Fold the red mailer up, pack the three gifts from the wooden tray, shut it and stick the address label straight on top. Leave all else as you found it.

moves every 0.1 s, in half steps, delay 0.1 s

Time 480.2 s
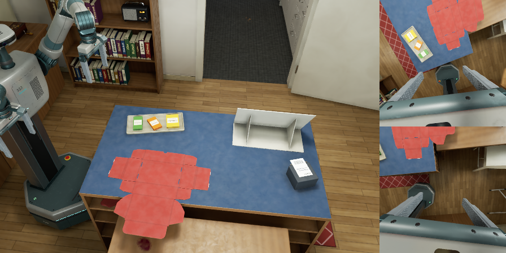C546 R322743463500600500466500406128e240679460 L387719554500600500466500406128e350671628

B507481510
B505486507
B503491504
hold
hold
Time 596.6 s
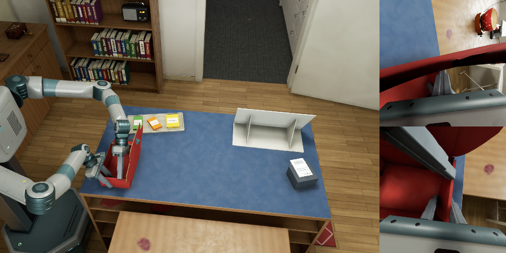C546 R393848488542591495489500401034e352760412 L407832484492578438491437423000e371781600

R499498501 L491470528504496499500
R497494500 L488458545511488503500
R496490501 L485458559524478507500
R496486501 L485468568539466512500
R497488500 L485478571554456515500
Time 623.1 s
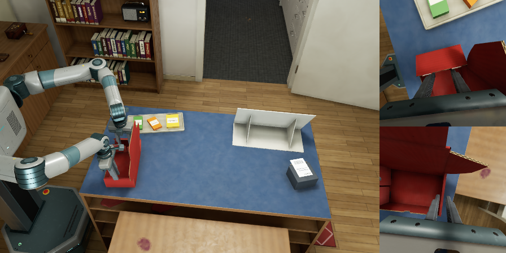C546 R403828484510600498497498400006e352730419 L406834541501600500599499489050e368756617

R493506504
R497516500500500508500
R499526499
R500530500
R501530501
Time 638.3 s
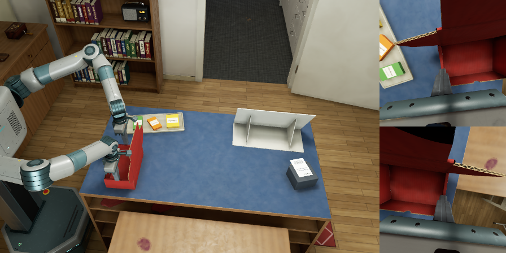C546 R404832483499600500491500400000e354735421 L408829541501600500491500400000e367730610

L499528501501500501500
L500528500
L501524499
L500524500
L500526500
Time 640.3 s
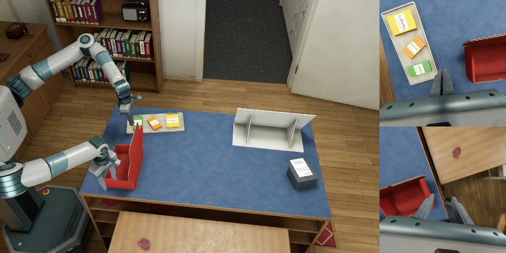C546 R401808456500600500435500424057e338719402 L418822576513599499495499400019e353728636

R490458392500576500500 L628526579500490463534
R491466414500562500500 L632526575500490460540e507558513
R495478446500540500500 L636528574502490462534e513564504
R497490475 L636530574503488460539e516560496
L638528575502488459500e523556486
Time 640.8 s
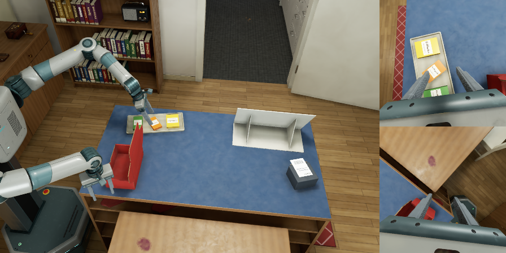C546 R400802440500600501409500458070e330716393 L446828592538592501503500400117e354739639

L634528571502490462511e526554478
L618522561502492467500e526548472
L594518548502494476500
L559508529
L530500513
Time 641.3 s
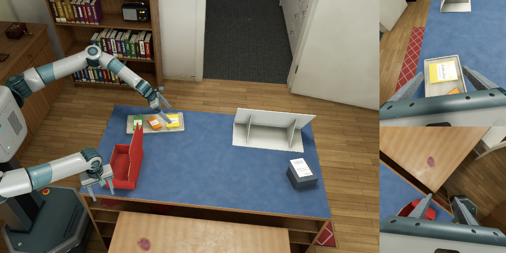C546 R400802440500600500409500458070e330715393 L469833605555583505509500400128e358748635

hold
hold
L497498497500500497500
hold
hold
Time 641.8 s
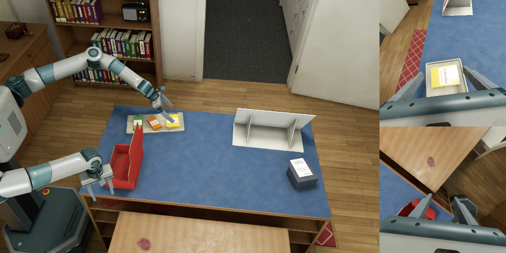C546 R400802440500600500409500458070e330715393 L471833606557582505509500400128e358748635

L499498499
hold
hold
R496498499
hold
hold
R496498499
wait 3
L500516497
L504536496500500500496
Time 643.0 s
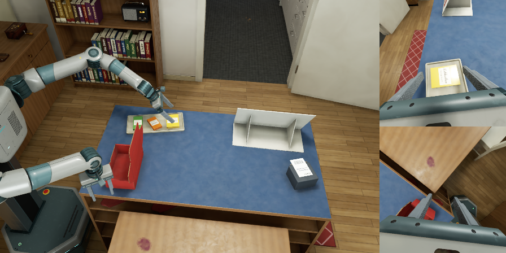C546 R399802440500600500409500458070e330715393 L471834606557582505509500400128e358749635

L504552496
L503554497
L500546500
L499536499
L497520500
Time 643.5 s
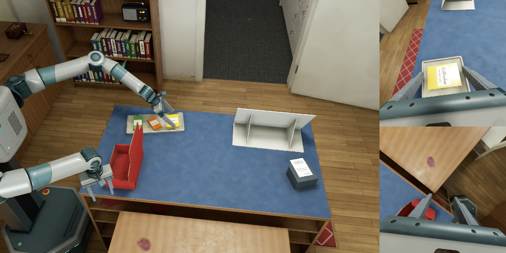C546 R400802440500600500409500458070e330715393 L472844605557582505509500400124e361755632

hold
hold
hold
L497498500500500500495
R497498500
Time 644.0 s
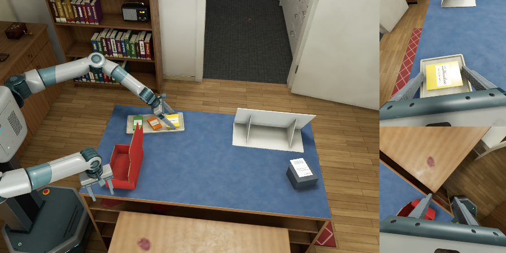C546 R399802440500600500409500458070e330715393 L472846605557582505509500400123e361756632

L497498500500500500495
hold
L497498497500500500495
hold
L497498497500500500495
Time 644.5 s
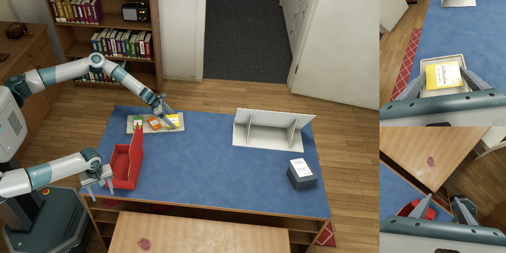C546 R399802440500600500409500458070e330715393 L472846605557582505509500400110e361756632

hold
L497498500
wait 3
L497496500
L496496501
hold
hold
L496496499
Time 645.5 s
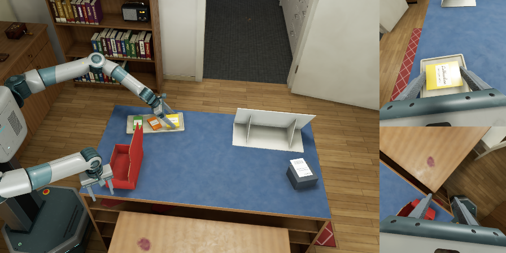C546 R399802440500600500409500458070e330715393 L472846605557582505509500400109e361756632

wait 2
L496462499
L493426496
L472390486501502499500
L444378471500504500500e470424535
L407400454500506500500
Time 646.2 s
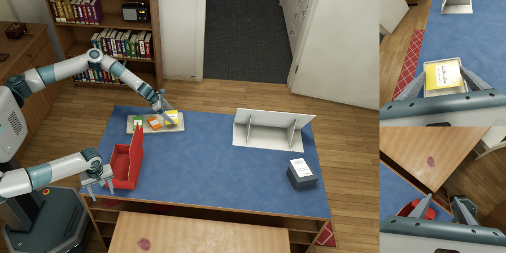C546 R400802440500600500409500458070e330715393 L470834604557582505508500400109e359751634

L378432438500506500500
L358464426501508501500
L352478423500508503500
L351486422500508503500
L348488422499508501500e473486527
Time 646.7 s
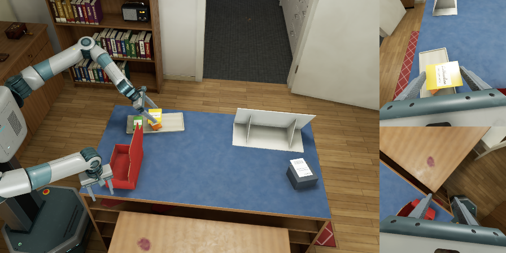C546 R399802440500600500409500458070e330715393 L444822590558582502503500400109e349739646

L348488419499508501500e483486514
L353488412499510501500
L373490395500510503500
L398496376501510501500
L435500354501508501500e582486398
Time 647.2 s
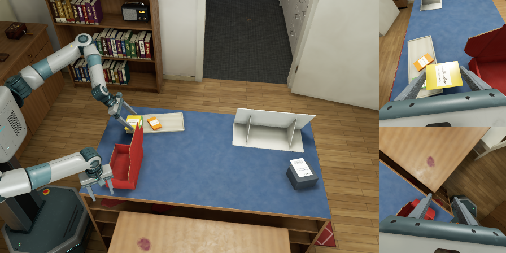C546 R399802440500600500409500458070e330715393 L414820572558582498497500400109e345736649

L467506340500508500500e593486370
L489506332499508501500e592488351
L496506330
L501506332
L501504337
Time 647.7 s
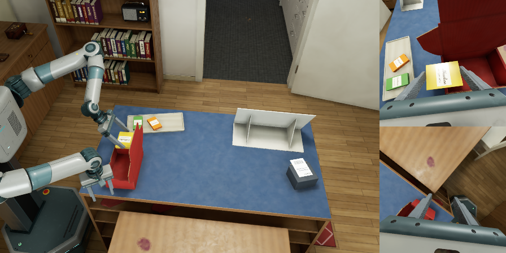C546 R400802439500600500409500458070e330715393 L408821538557582496492500400109e363734623

L500504354499502499500
L500502383
L498502426e516504425
L499500467e506498463
Le502500487
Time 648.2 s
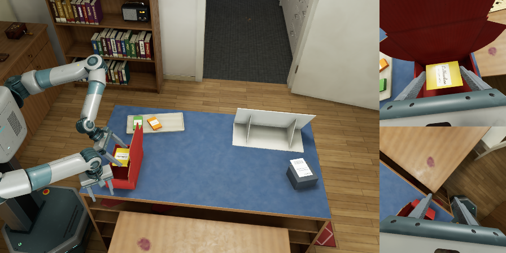C546 R399802439500600500409500458070e330715393 L409822511557582495491500400109e372735595

hold
hold
hold
hold
hold
hold
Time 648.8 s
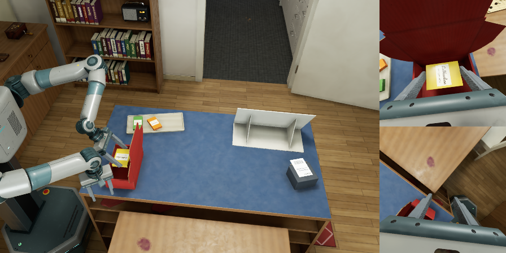C546 R399802439500600500409500458070e330715393 L409822511557582495491500400109e372735593

L499496504
hold
hold
hold
L503522500
L508546500
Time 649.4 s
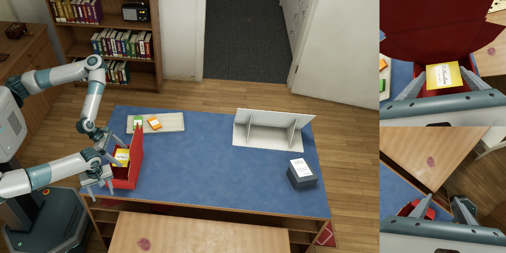C546 R399802439500600500409500458070e330715393 L409822511557582495491500400109e372735594

L508576500
L506590500
L499592501
L497584503
L497566503
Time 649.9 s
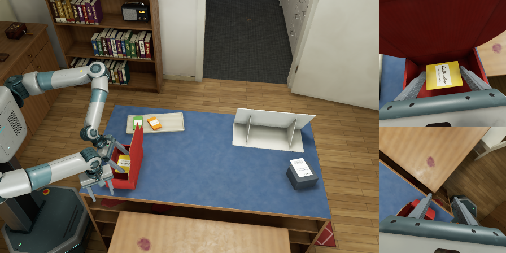C546 R400802439500600500409500458070e330715393 L411837511557582495491500400109e374746592

L497548503
L499526501500502500500
L497510500500502500513
hold
hold
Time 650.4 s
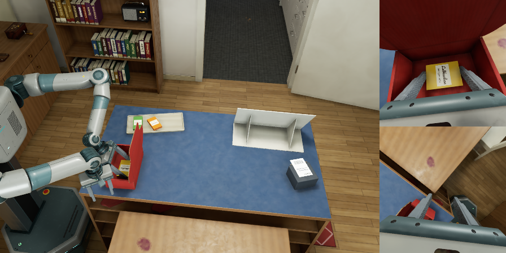C546 R399802439500600500409500458070e330715393 L411848511557582494490500400122e375753591

hold
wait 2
L499466501
L497432503
L494396503
L490382507e487412515
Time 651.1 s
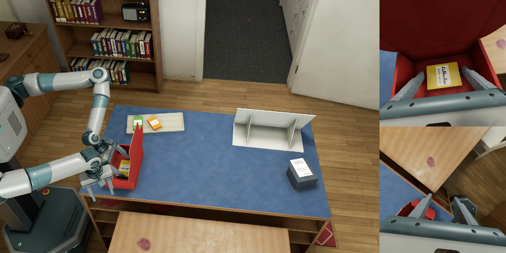C546 R400802439500600500409500458070e330715393 L410843511557582494490500400122e375750591

L486380525e481412532
L485392551500496503500
L486426586497484511500
L490458613491468523500
L494484631487450535500
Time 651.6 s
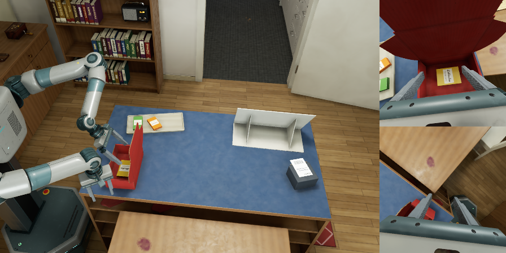C546 R399802439500600500409500458070e330715393 L408820521555584496495499400122e369733605

L496496636484436544495
L496500636482428551500e465508590
L494502634482424554500
L496502633481424552500
L496504633481424549500
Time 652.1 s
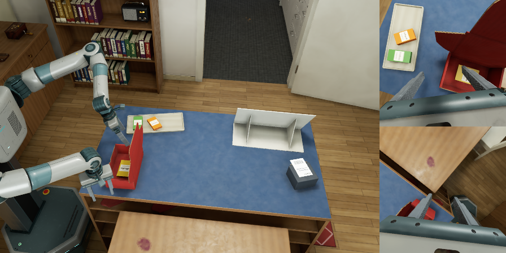C546 R399802439500600500409500458070e330715393 L408819547527596504539493408122e363733622

L501510633484420538495
L506518632488416522500e462522565
L513528627496410510495
L518536625500408503500
L525544621500408500495
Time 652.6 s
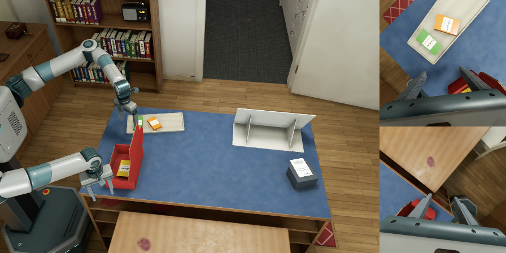C546 R399802440500600500409500458070e330715393 L410823578500600500589500454107e352740642

L530548616500412500500
L527546602501430499495
L522536582501452499500
L514522551501474499495
L505508523
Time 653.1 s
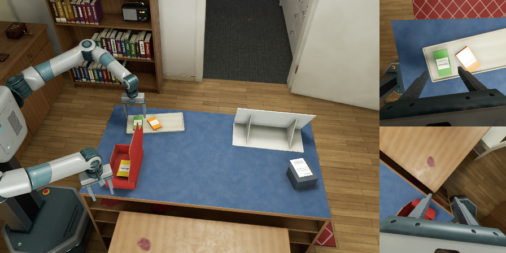C546 R400802440500600500409500458070e330715393 L415833600500600500600500506092e347746649

L500500506501498499495
hold
L497498500500500500495
L499498499500500500500
hold
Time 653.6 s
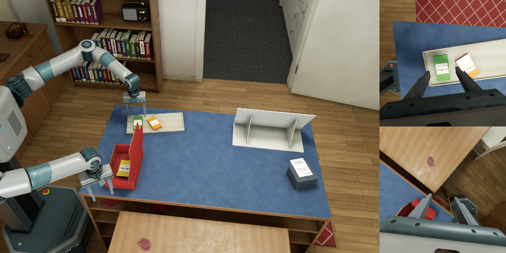C546 R399802440500600500409500458070e330715393 L416833602500600500600500509082e347746649

L496512496500500500495
L492536491e509510492
L490560490500500500496
L492570491
L494564494
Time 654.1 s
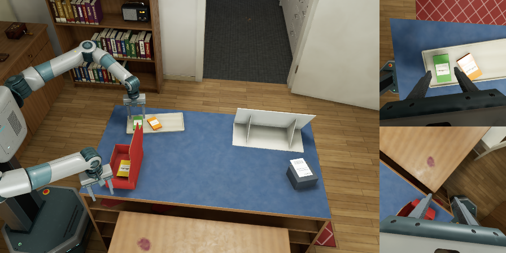C546 R399802440500600500409500458070e330715393 L415839601500600500600500509073e348747648

L496550499
L497532500
L497516500
hold
hold
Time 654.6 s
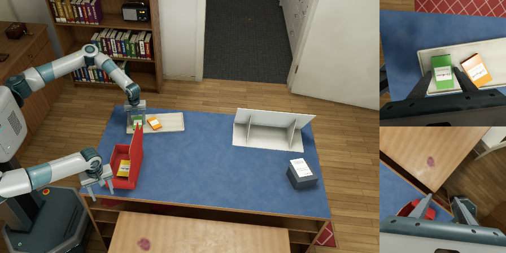C546 R399802440500600500409500458070e330715393 L415849600500600500600500509073e349752647

L499498499501500499495
hold
hold
L497498500500500500495
hold
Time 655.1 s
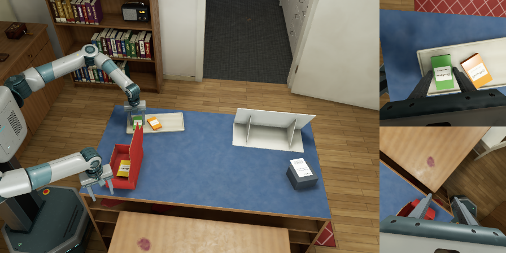C546 R399802440500600500409500458070e330715393 L415849600500600500600500509063e349752647

L497498500500500500495
hold
L499496499500500500495
hold
L499496499500500500495
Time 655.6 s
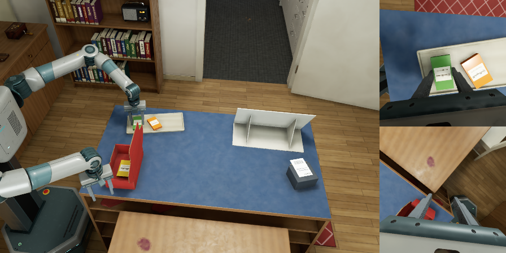C546 R399802440500600500409500458070e330715393 L415849600500600500600500509057e349752647

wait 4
L497496497
hold
hold
hold
L496470499
L496440496500504500500
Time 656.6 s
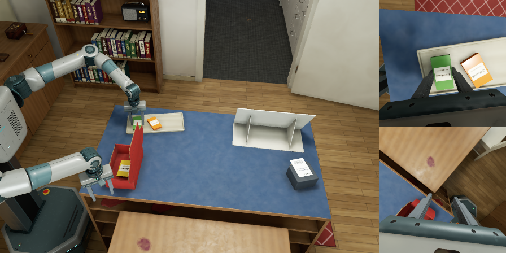C546 R399802440500600500409500458070e330715393 L415848600500600500600500509057e349752647

L495404486500520500500
L489388472500542500500e501452493
L484390443500564500500e509450483
L477404416500580500500e520456469
L472430394501588501500e532466455
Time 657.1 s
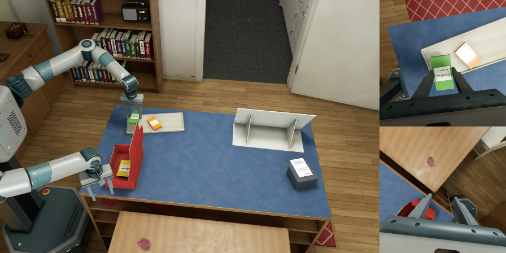C546 R399802440500600500409500458070e330715393 L413829594501600500598499483057e348744648

L469448379501590501500e540474444
L473464370500590500500e547484434
L479476367499590501500e553488423
L486486365499590501500e558492410
L492494366499590501500
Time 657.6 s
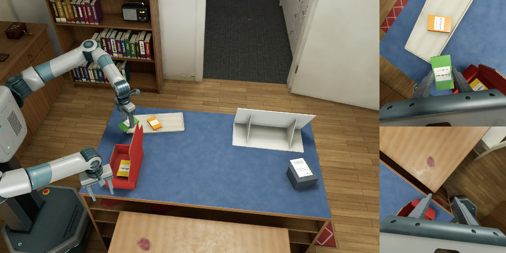C546 R399802440500600500409500458070e330715393 L408820568500600500566500425057e356738637

L496500364500590500500
L500504363499590499500
L500504363499584499500
L502504364499572499500
L502504364499548499500e541510376
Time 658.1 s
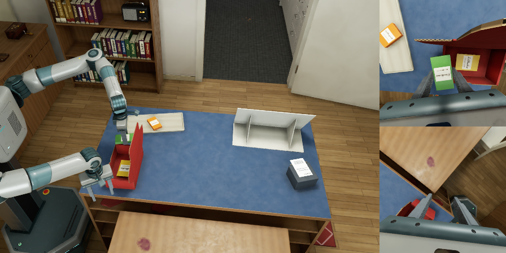C546 R399802439500600500409500458070e330715393 L408821538500600500506500400057e367739615

L502504367e533504379
L500504383e525506389
L500502405
L499500442
L499498473
